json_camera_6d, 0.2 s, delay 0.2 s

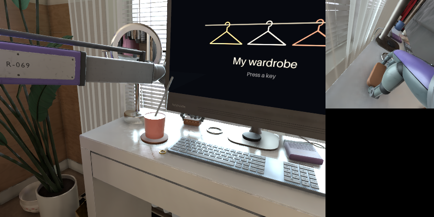R 134 49 899, 9 90 42, 85 14 -51, 45, tips 15 1 122, 15 85 112, 6 36 86, -9 31 79, -18 33 71. Camera 335, 2 -95 -30
{"arm": {"position": [0.134, 0.049, 0.899], "rotation": [0.520, -0.401, 0.754, 0.849, 0.144, -0.508], "gripper": 0.045, "thumb": [0.015, 0.001, 0.122], "index": [0.015, 0.085, 0.112], "middle": [0.006, 0.036, 0.086], "ring": [-0.009, 0.031, 0.079], "little": [-0.018, 0.033, 0.071]}}

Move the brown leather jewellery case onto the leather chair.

{"arm": {"position": [0.134, 0.049, 0.899], "rotation": [0.520, -0.401, 0.754, 0.849, 0.144, -0.508], "gripper": 0.027, "thumb": [0.015, 0.015, 0.123], "index": [0.016, 0.074, 0.112], "middle": [0.006, 0.033, 0.081], "ring": [-0.009, 0.030, 0.073], "little": [-0.016, 0.031, 0.065]}}
